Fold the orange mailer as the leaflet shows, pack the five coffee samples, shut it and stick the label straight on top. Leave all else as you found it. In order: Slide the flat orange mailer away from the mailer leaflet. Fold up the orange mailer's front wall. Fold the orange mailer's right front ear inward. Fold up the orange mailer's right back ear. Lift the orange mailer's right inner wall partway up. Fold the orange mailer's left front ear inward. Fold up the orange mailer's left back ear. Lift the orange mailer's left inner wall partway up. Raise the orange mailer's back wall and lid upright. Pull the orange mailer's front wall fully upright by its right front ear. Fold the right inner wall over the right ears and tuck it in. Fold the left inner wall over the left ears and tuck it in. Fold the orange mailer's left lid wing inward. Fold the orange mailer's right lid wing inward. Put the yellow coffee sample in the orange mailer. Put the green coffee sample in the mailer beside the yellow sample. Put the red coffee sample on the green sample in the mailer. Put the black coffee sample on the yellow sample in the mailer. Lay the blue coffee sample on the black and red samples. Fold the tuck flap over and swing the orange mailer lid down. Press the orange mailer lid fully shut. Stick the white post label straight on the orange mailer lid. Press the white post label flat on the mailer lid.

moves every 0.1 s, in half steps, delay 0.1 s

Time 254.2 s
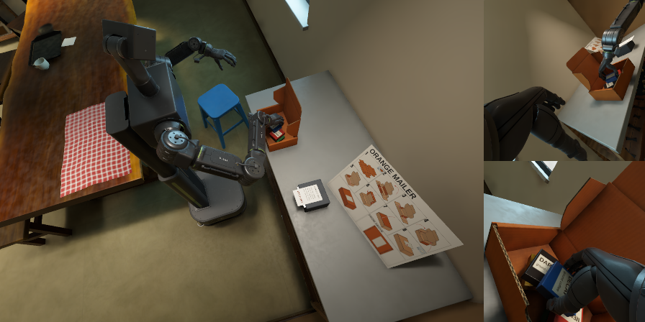C564 R501761425507600506577491563052t513505605i518569605m503569605r490569602l477565591e473706333 L442722499542590487414544527078t513506605i517416606m503415605r489415602l477416588e337710488

Rt500499500i500502500m500503500r500503500l500503500
Rt500498500i500503500m500503500r500503500l500504500
Rt500494500i500508500m500508500r500509500l500511499
Rt499489500i500513500m500513500r500514500l500515497
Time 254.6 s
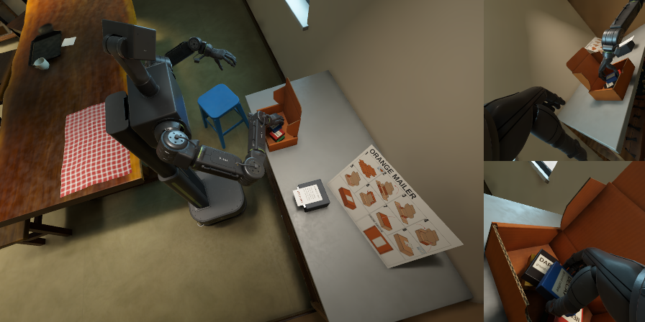C564 R501761425507600506577491563057t513503605i518572605m503572605r490572602l477569591e473706333 L442722499542590487414544527078t513506605i517416606m503415605r489415602l477416588e337710488

Rt499492500
hold
Rl500503499
hold
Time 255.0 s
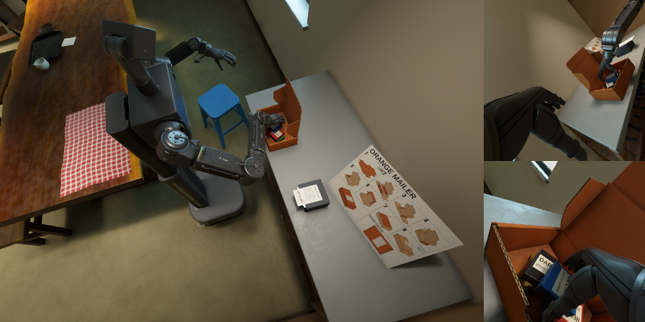C564 R501761425507600506577491563078t512494605i518585605m503584605r490585602l477583588e473706333 L442722499542590487414544527078t513506605i517416606m503415605r489415602l477416588e337710488

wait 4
R490484494501498498500
R478454488505496495500
R461428471507492490500
R447420451513488486500
R450434427513486486500
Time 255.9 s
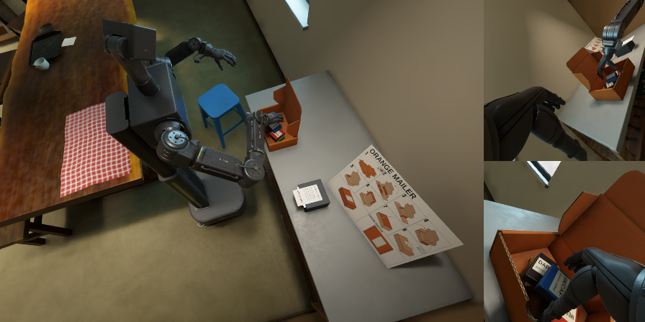C564 R497753422511599509575486565078t512494605i518585605m503584605r490585602l477583588e473704325 L442722500542590487414544527078t513506605i517416606m503415605r489415602l477416588e337710488

R473460402510486491500e476466384
R498484382507486494500e469452376
R512496372503488497500e461442374
R515496369503488497500
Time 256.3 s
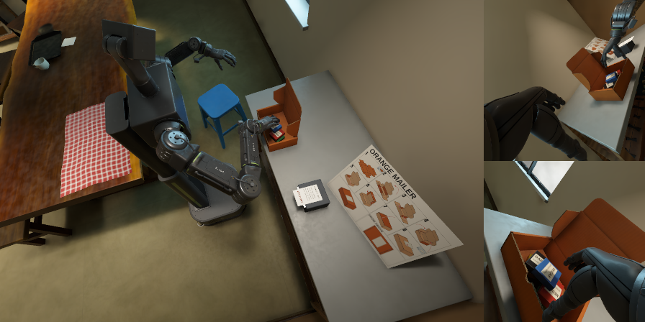C564 R494746406516597516568477570078t512494605i518585605m503584605r490585602l477583588e468697305 L441722499542590487414544527078t513506605i517416606m503415605r489415602l477416588e337710488

R513490370504490499500
R509480371505492496500
R502468375507494496500
R497458378509494493500
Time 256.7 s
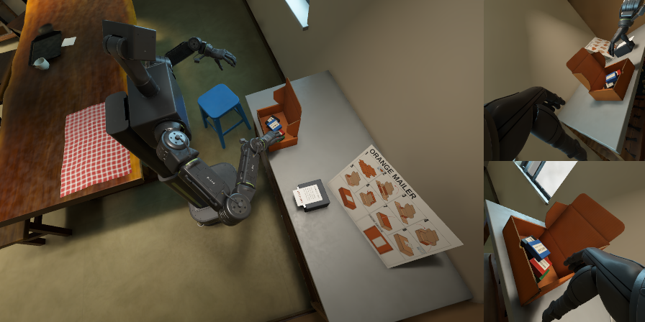C564 R496744384517597520563474573078t512494605i518585605m503584605r490585602l477583588e457685285 L442722499542590487414544527078t513506605i517416606m503415605r489415602l477416588e337710488

R496452381509496493500
R494448381508496492500
R494448381510496491500
R494448381510496493500
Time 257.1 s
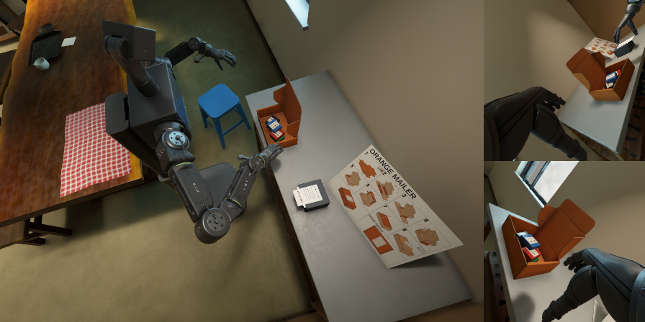C564 R496736363521594525560467573078t512494605i518585605m503584605r490585602l477583588e441670272 L442722499542590487414544527078t513506605i517416606m503415605r489415602l477416588e337710488

R494448381510496493500
R494448381510496493500
R494448383510498493500
R493456400509498493500
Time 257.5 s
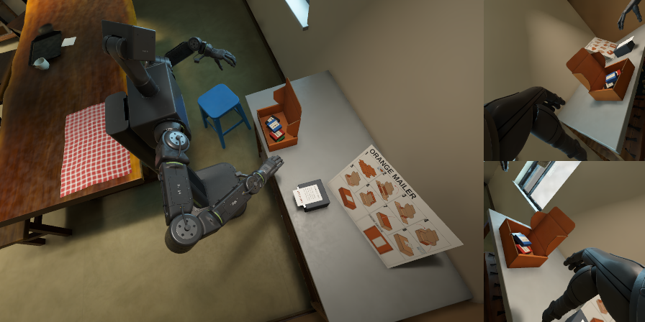C564 R495726343525592532556460572078t512494605i518585605m503584605r490585602l477583588e425655268 L442722499542590487414544527078t513506605i517416606m503415605r489415602l477416588e337710488

R495474439
R499490473
hold
hold
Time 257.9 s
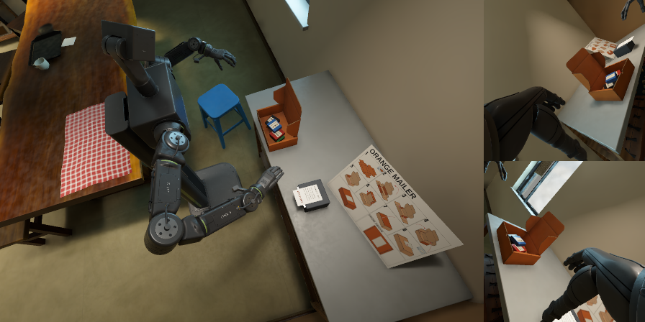C564 R494722332527590535555456571078t512494605i518585605m503584605r490585602l477583588e420651267 L441722499542590487414544527078t513506605i517416606m503415605r489415602l477416588e337710488

hold
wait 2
R498500501
R499500502
hold
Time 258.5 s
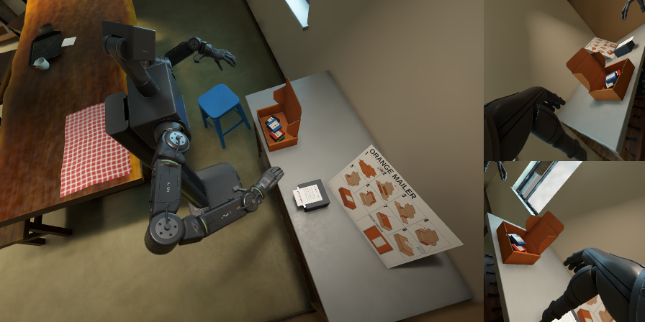C564 R494722333527590535555456571078t512494605i518585605m503584605r490585602l477583588e421651267 L442722499542590487414544527078t513506605i517416606m503415605r489415602l477416588e337710488

hold
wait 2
R498490499e500490500 L498490501e500492500
R498476501e500474500 L498476501e500476500
R498456501e500456500 L498456501e501460502
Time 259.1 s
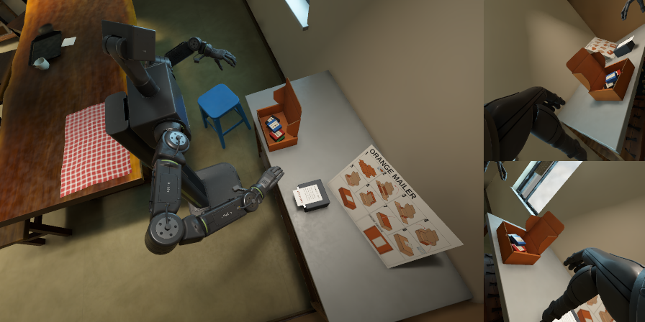C564 R494721333527590535555456571078t512494605i518585605m503584605r490585602l477583588e421649267 L442721499542590487414544527078t513506605i517416606m503415605r489415602l477416588e337709488

R498442501e498446501 L498442501e501450504
R498438499e496442501 L498440501e501448504
R498444501e498446501 L499444498e501448502
R498450501e502450499 L499450498e500450500
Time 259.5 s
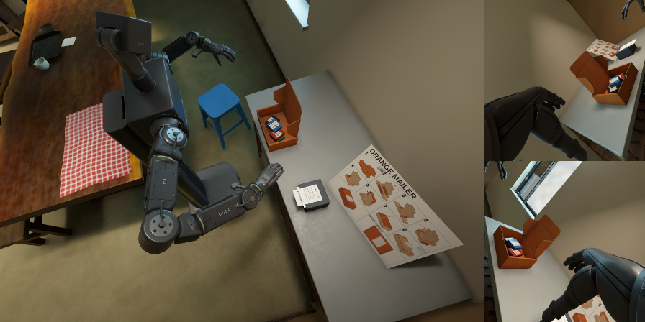C564 R494712333527590534555456571078t512494605i518585605m503584605r490585602l477583588e420639268 L441711499542590487414544527078t513506605i517416606m503415605r489415602l477416588e337700489

R500456500e504456499 L499456498e499452498
R500470500e504466499 L498470501e498460494
hold
hold
